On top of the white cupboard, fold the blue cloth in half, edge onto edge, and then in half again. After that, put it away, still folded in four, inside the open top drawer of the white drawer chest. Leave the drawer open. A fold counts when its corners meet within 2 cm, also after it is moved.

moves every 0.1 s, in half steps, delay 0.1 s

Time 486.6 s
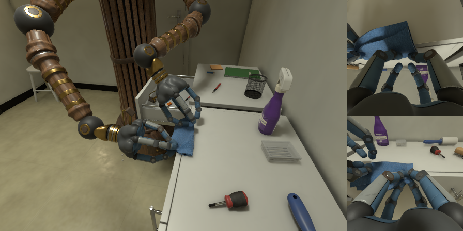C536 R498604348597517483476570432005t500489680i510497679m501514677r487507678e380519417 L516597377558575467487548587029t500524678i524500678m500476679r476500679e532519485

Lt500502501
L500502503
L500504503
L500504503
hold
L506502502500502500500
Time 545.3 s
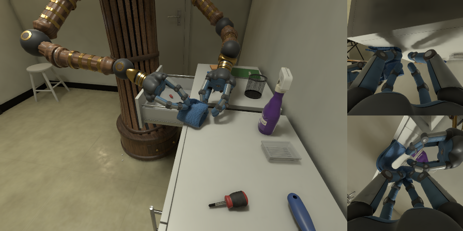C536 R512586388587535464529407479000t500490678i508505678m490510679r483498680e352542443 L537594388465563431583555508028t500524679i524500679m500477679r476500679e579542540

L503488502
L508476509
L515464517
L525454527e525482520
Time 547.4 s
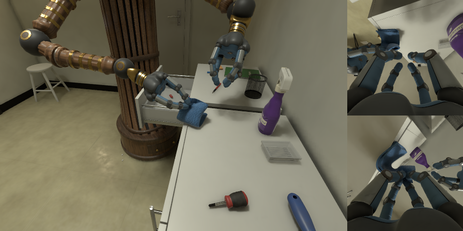C536 R512586389586536465532407485000t500490678i508505677m490510679r483498680e352542443 L545567396470577443588545515028t500524679i524500679m500477679r476500679e592522537

R507506521473488515500
R505506519472486516500
R506506518473486515500
R506506515473486515500i461495466
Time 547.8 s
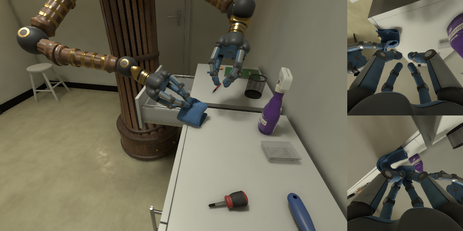C536 R514588393585539465544410508000t500490678i508505677m489509679r483498680e353539440 L545566396470577443588545515028t500524679i524500679m500477679r476500679e592522537

R504508514473486515500
R504508514475486516500
R503508512475486516500
R504508511475484516500
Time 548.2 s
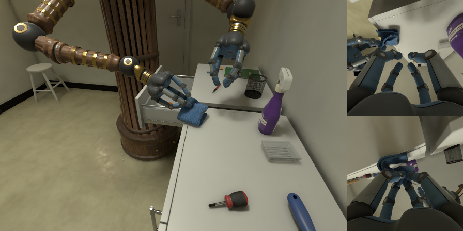C536 R515590395584542466552420530000t500490678i507505677m488509679r483497680e355534435 L545567396470577443588545515028t500524679i524500679m500477679r476500679e592522537

R504510511476484514500
R501510508477486513500
R501508508480488510500
R501508506485490509500
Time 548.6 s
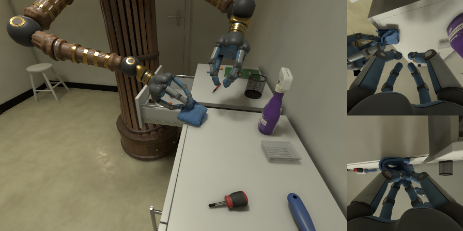C536 R515592397584544468555433549000t500490678i506505677m487509678r483497680e357529430 L546567396470577443588545515028t500524679i524500679m500477679r476500679e592522537

R500504503491494505500m513457463e515480481
hold
R500498503
hold
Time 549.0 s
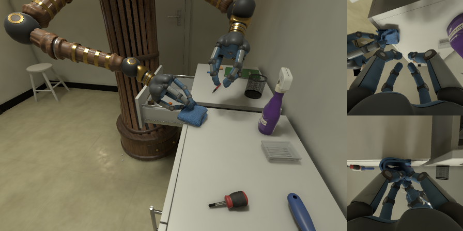C536 R515594398583545468555437555000t500490678i506505677m487509678r483496680e359526427 L546567396470577443588545515028t500524679i524500679m500477679r476500679e592522537

hold
R498496499500498500500
R495494496499496502500
R493494492499494502500
R493494489500490500500
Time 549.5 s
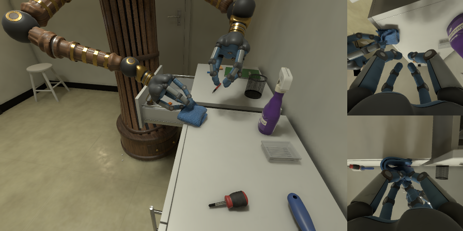C536 R515593397584545469554438556000t500490678i506505677m487509678r483496680e358524427 L545566396470577443588545515028t500524679i524500679m500477679r476500679e592522537

R493494487500488500500
R491496485500488500500
R490498487500488500500
R491500488500488500500
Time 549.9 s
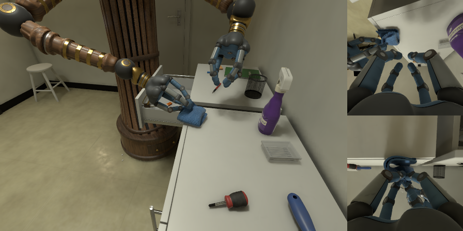C536 R513592394586545477549437560000t500490678i506505677m487509678r483496680e358518424 L545567396470577443588545515028t500524679i524500679m500477679r476500679e592522537

R493500489499490502500
R493502489499492502500
R495502493500494500500
R497502498
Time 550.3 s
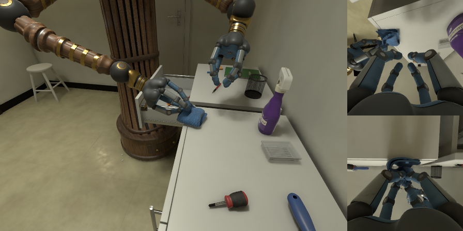C536 R511593391587545482545438564000t500490678i506505677m487509678r483496680e358514421 L545567396470577443588545515028t500524679i524500679m500477679r476500679e592522537

hold
hold
hold
R502494501507504498500
R502490501514510496500
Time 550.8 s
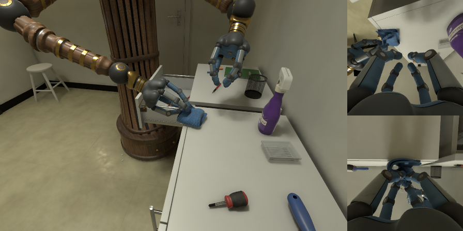C536 R511593391587545483545437563000t500490678i506505677m487509678r483496680e358514421 L545566396470577443588545515028t500524679i524500679m500477679r476500679e592522537

R500488503521514493500
R499486502525518491500
R500484497526520490500
R501484498526520490500
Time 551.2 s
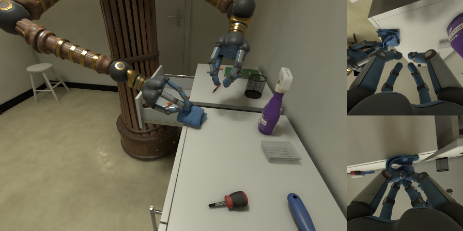C536 R511591390588543479548425545000t500490678i506505677m487509678r483497680e356516424 L545566396470577443588545515028t500524679i524500679m500477679r476500679e592522537

R503486500527520488500
R500488500527520488500
R500488497527520488500
R501488498528520487500
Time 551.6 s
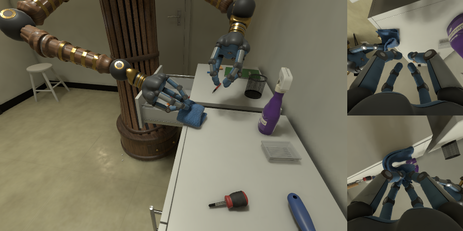C536 R511588389588540475546414521000t500490678i507505677m488509678r483497680e354523428 L545567396470577443588545515028t500524679i524500679m500477679r476500679e592522537

R500490500527520485500
R501492498526518487500
R501494498526518487500
R501496498526516487500
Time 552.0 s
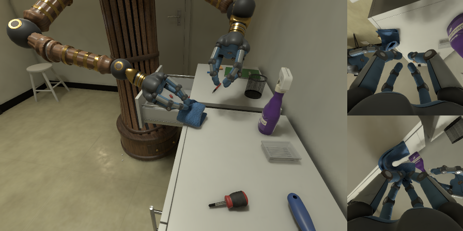C536 R511586388588537470538407496000t500490678i506504677m488509679r483497680e352531434 L545566396470577443588545515028t500524679i524500679m500477679r476500679e592522537

R500496500519514489500
R500498500513510493500
R500498503508506496500
hold
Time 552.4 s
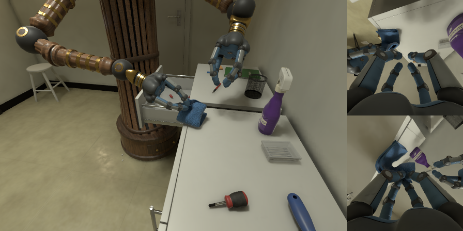C536 R512586387588535467530407480000t500490678i506504677m488509679r483497680e352539440 L545566396470577443588545515028t500524679i524500679m500477679r476500679e592522537

hold
hold
hold
L502512507493506502500t500495500i494500500m500505500r505500500
L503528512487512507500e493536528
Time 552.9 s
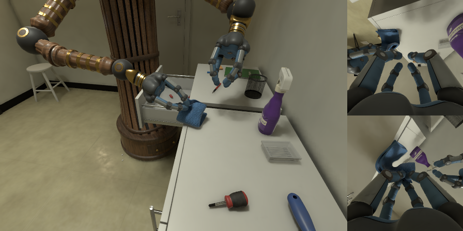C536 R512586387587535466530407480000t500490678i506504677m488509679r483497680e352539441 L545567396469576443588546514027t500524679i524500679m500477679r476500679e592522537

L503540515483514512500t500495500i494500500m500505500r505500500e489548537
L505546517480516512500t500497499i494500498m500505498r505500498
L500550516481516511500t500490495i485500492m500514493r514500493
L496548512484514510500t500498499i496500498m500503499r503500499
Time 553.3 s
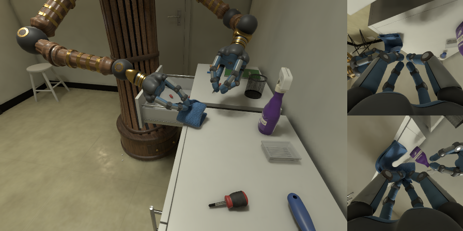C536 R512586387587535466530407480000t500490678i506504677m488509679r483497680e352539441 L546576398457566438584553498014t500517678i516500678m500483678r483500678e590532545

L491546505489508507500t500495497i492500496m500507496r508500496
L486542499t500496498i493500496m500507496
L485532496t500502501i502500501m500498501r498500501e487510487
L490524497t500502501i502500501m500499501r498500501e493502487
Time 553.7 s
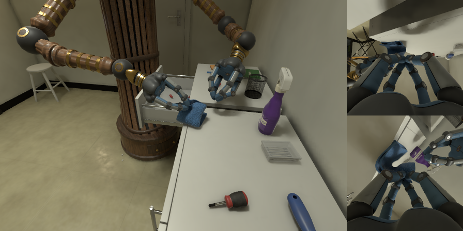C536 R512586387587535466530407480000t500490678i506504677m488509679r483497680e352539441 L543586399451560437582557490005t500513676i511500676m500488675r489500676e584541548

L496512499
Lt500497498i495500497m500505497r505500497
Lt500493497i490500495m500510495r510500495
Lt500494497m500509495r509500495
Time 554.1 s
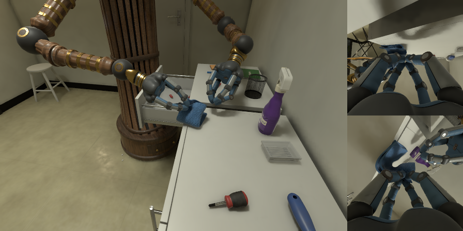C536 R512586387587535466530407480000t500490678i506504677m488509679r483497680e352539441 L542589398451560437582557490006t500514676i511500676m500488676r488501676e583542547

L499498502t500501501i500499501m500500501r499499501
L488504496t500504502i506499503m500495503r494499503
L477510487t500503502
L472514483
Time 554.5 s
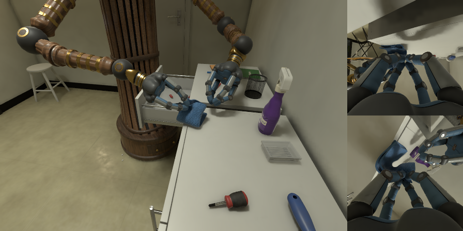C536 R512586387587535466530407480000t500490678i506504677m488509679r483497680e352539441 L541589397451560437582557490010t500515678i513500678m500486678r486500677e583542546

L474516482i502500501
L476518481
L476518481
L483514486
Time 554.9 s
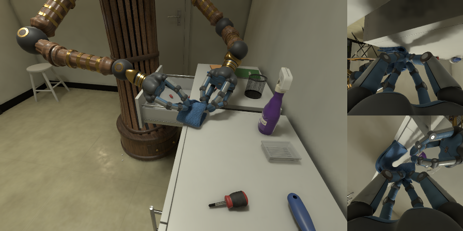C536 R512586387587535466530407480000t500490678i506504677m488509679r483497680e352539441 L535594392451560437582557490013t500516679i516500679m500484678r484500678e579543541

L489510491
L497504495
hold
L506498502
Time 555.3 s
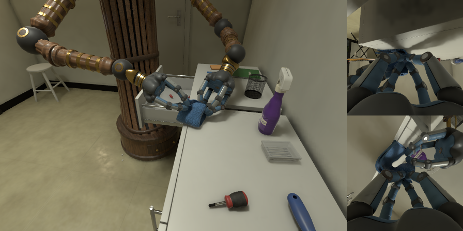C536 R512586387587535466530407480000t500490678i506504677m488509679r483497680e352539441 L533596390451560437582557490013t500516679i516500679m500484678r484500678e577544538

L508498503
L508498503
L506498502
L507498501
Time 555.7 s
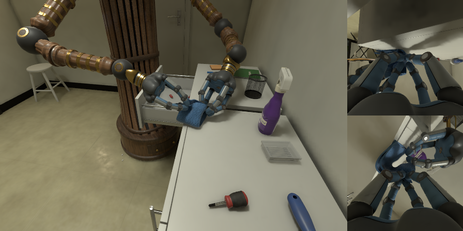C536 R512586387587535466530407480000t500490678i506504677m488509679r483497680e352539441 L534596390451560437582556490013t500516679i516500679m500484678r484500678e577544538

L509498502
L508498503
L505498504
hold
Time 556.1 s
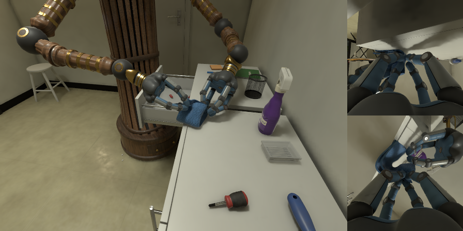C536 R512586387587535466530407480000t500490678i506504677m488509679r483497680e352539441 L536596390451560437582556490013t500516679i516500679m500484678r484500678e577544538

hold
L500492503501500498500e507486488
L499488502505500497500
L498486503
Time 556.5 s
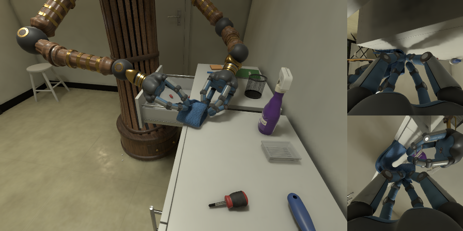C536 R512586387587535466530407480000t500490678i506504677m488509679r483497680e352539441 L536595390452561437582556491013t500516679i516500679m500484678r484500678e578542538

L493486505
L491488505
L488494506
L486502504
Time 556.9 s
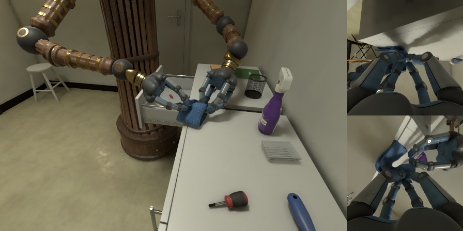C536 R512586387587535466530407480000t500490678i506504677m488509679r483497680e352539441 L534593390452563438583555492013t500516679i516500679m500484678r484500678e579540537

L486508502
L492510501
L496510502
L499508502
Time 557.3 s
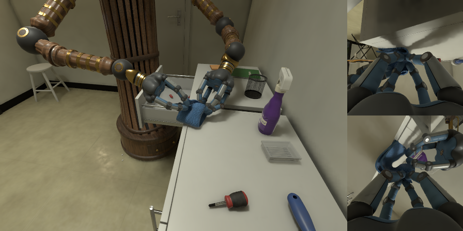C536 R511586387587535466530407480000t500490678i506504677m488509679r483497680e352539441 L532595390452562438583555492013t500516679i516500679m500484678r484500678e578542537

L500506503
L503504502
L505500504
L506498502
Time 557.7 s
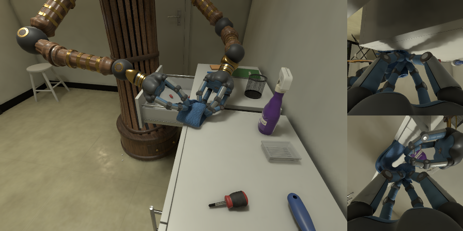C536 R512586387587535466530407480000t500490678i506504677m488509679r483497680e352539441 L532597390452562438583555492013t500516679i516500679m500484678r484500678e578542537

L506498502
L506498502
L508496503
L509496502
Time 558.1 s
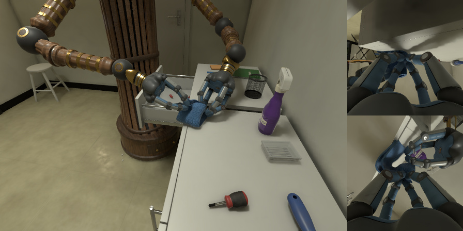C536 R512586387587535466530407480000t500490678i506504677m488509679r483497680e352539441 L533597390452562438583555492013t500516679i516500679m500484678r484500678e578542537

L509498502
L506498502
L506498502
hold
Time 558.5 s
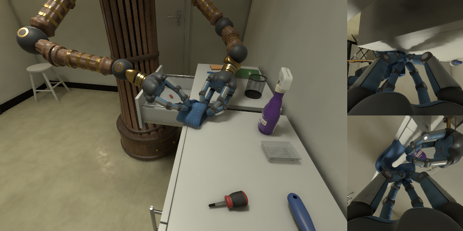C536 R512586387587535466530407480000t500490678i506504677m488509679r483497680e352539441 L535597390452562438583555492013t500516679i516500679m500484678r484500678e578542537

hold
hold
L500494503
L503492502
L505488504
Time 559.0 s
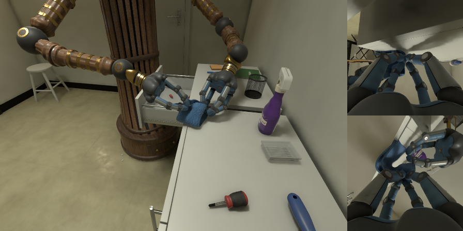C536 R512586387587535466530407480000t500490678i506504677m488509679r483497680e352539441 L535596390452562438583555492013t500516679i516500679m500484678r484500678e578542537

L505484507
L509478515
L514472521e517490514
L522466527e524486519
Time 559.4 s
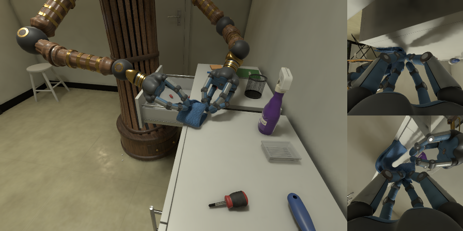C536 R512586387587535466530407480000t500490678i506504677m488509679r483497680e352539441 L537593392452562438583555492013t500516679i516500679m500484678r484500678e579541539

L529460531
L528454529501500498500
L525448523504496498500
R500498503496496502500 L515444510511490496500
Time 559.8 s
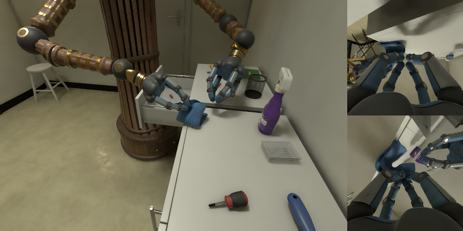C536 R512586387587535466530407480000t500490678i506504677m488509679r483497680e352539441 L543584397454563438584554493013t500516679i516500679m500484678r484500678e585538545

R502498504488492506500 L505442497515486491500
R502500504483490509500 L501442493516484490500e524436463
R501502506479488511500 L498448493516486490500e520438462
R501502508474486513500 L499456494512488491500e512454466
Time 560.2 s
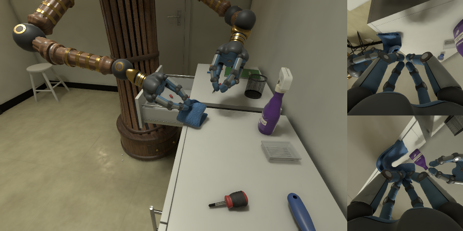C536 R512586388588536468536407492000t500490678i506504677m488509678r483497680e352536438 L545572397465572441587549508013t500516679i516500679m500484678r484500678e591528542

R501502508473484515500 L500468497508492496500e504470472
R504504508473484515500 L500482500504496498500
R502506507473484515500
R502508507472482513500 L500498503
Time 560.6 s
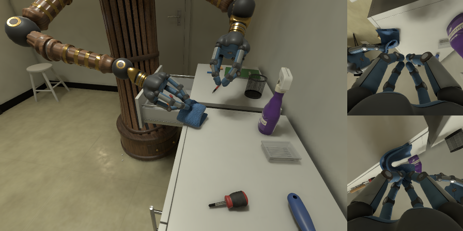C536 R512588389587540471545412515000t500490678i506504676m487509678r483496680e353529432 L545566396470577443588545515013t500516679i516500679m500484678r484500678e593520537

R503508505473482512500
R501510506474482513500
R502512507473482515500
R502512504472482513500
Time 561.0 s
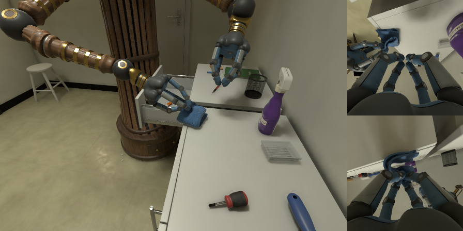C536 R513590390587543474550423539000t500490678i506505676m487508678r483496680e356523427 L546566396470577443588545515013t500516679i516500679m500484678r484500678e593520537

R502512504474482510500
R501510506478486508500r547504462
R501506506484490508500
R500502503491494505500
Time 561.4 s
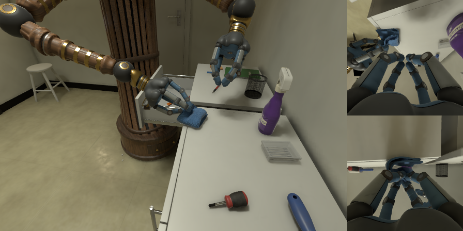C536 R513593391586545476550435558000t500490678i505505676m486508678r483496680e358519424 L546566396470577443588545515013t500516679i516500679m500484678r484500678e593520537

hold
R500498503
hold
R500498503500498500500 L499502502
R500498500500494497500 L495516496493496502500
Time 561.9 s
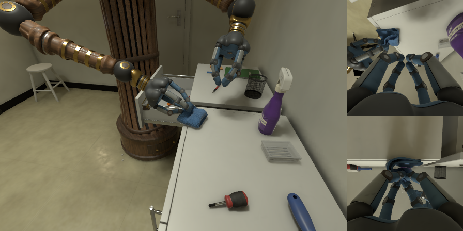C536 R513593391586546477549437560000t500490678i505505676m486508678r483496680e359517423 L546566396470577443588545515013t500516679i516500679m500484678r484500678e593520537

R498500499499490494500 L491530488489494504500
R497500498498488493500 L489538481487492507500
R497498498498488493500 L488542480485490506500
R497498498499490494500 L486544482485490506500
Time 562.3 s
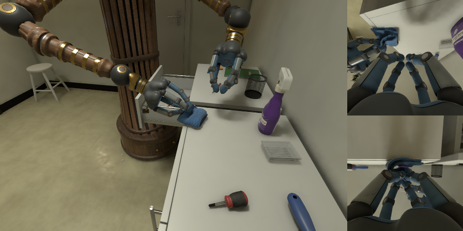C536 R513594390589542483542436564000t500490678i505505676m486508678r483496680e358518424 L543573392470571436585550516013t500516679i516500679m500484678r484500678e590527538

R497498500498492496500 L482542484485490506500e471544505
R499500502498494499500 L476540486e474532495
L469536491e476524486
L466536491e475520483
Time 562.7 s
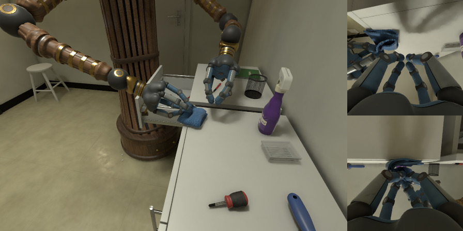C536 R512594390591540487537435567000t500490678i505505676m486508678r483496680e358519424 L539583387471565429583554516013t500516679i516500679m500484678r484500678e584537540

L468536492e476518486
L474538497e479518488
L483538502e482516494
L492530504e487512497
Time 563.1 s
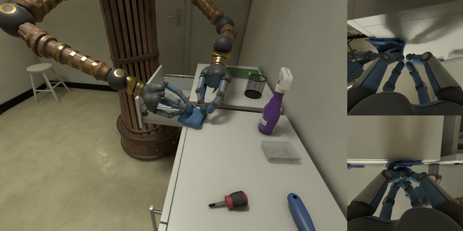C536 R512594390591540487537435567000t500490678i505505676m486508678r483496680e358519424 L532592386471565429583554516013t500516679i516500679m500484678r484500678e579541537

L499520504e491506498
L501510506e495502496
L499502504e498500496
hold
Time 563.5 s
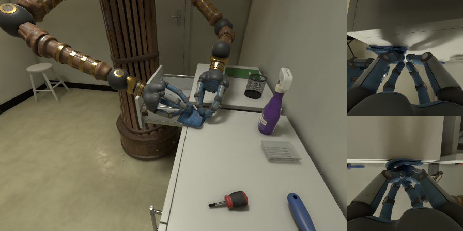C536 R513594390591540487537435567000t500490678i505505676m486508678r483496680e358519424 L532596386471565429583554516013t500516679i516499679m500484678r484500678e577543538

Li501501500
Rt500529478i464495468m512458464r546504463
Rt500520485i475495479m511468474r536504474
Rt500502495i498495494m511491491r514504490 L500500503
Rt500489500i515495502m511511500r497504498 Li502502501
Rt500487502i518495504m511515502r495504499
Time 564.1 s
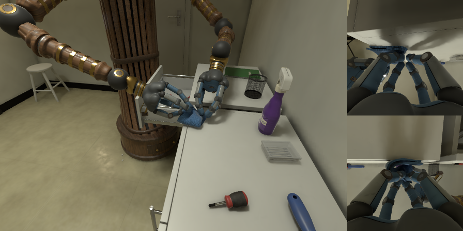C536 R512594390591540487537435567000t500489677i506505675m486509677r482495680e358519424 L532596386471565429583554516013t500516679i516499678m500484678r484500678e577543537

Rt500488503i517496505m510516503r496505500
Ri509498502m507509502r497503500
Rt500499500i501500500m503502501r499501500
Rt500502499m501498500
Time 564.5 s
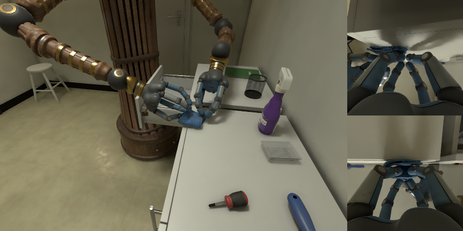C536 R512594390591540488537435567030t500475679i525499679m500525679r477501679e358519424 L532596386471565429583554516013t500516679i516500679m500484678r484500678e577543537

R502496501i498501499m499498499r501499499
Rt500505498i494500497m499494497r506499497 L500500503
Rt500507497i490500495m500491495r510500495 L500502503
Rt500507496i490500495m500490495r510500495
